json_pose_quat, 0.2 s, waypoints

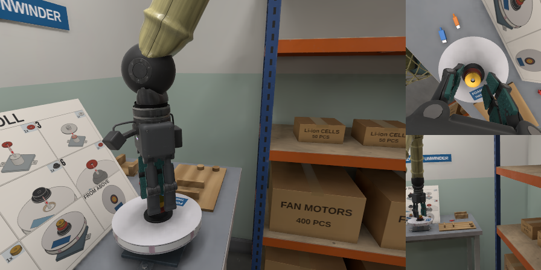R 625 -13 107, -1 0 -100, 94 -35 -1, 50. Base. Camera 275 220 347, 67 -69 -28, -72 -70 0
{"arm": {"position": [0.625, -0.013, 0.107], "rotation": [0.002, -0.821, -0.570, 0.002], "gripper": 0.050}, "base": [0.000, 0.000, 0.000]}

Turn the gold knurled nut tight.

{"arm": {"position": [0.625, -0.013, 0.110], "rotation": [0.004, -0.819, -0.574, 0.000], "gripper": 0.054}}
